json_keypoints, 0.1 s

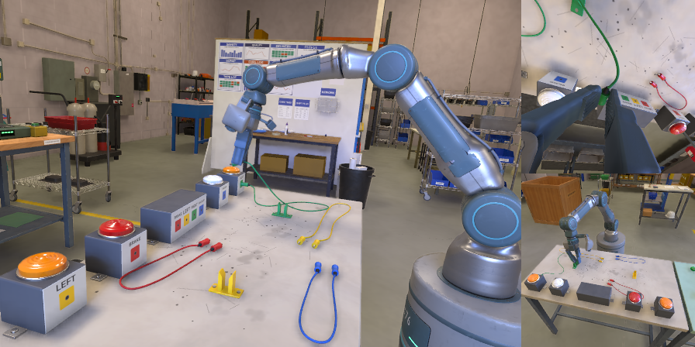R 650 -251 189, 18 12 -98, 13 98 14, 13. Base. Camera 546 781 384, 3 -98 -22, -100 -5 7
{"arm": {"points": [628.3, -265.4, 306.5, 648.3, -267.3, 187.0, 652.6, -235.1, 191.7]}, "base": [0.0, 0.0, 0.000]}

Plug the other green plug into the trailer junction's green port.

{"arm": {"points": [627.9, -259.3, 296.1, 652.3, -254.5, 178.3, 655.0, -234.9, 181.3]}, "base": [0.1, 0.0, 0.000]}
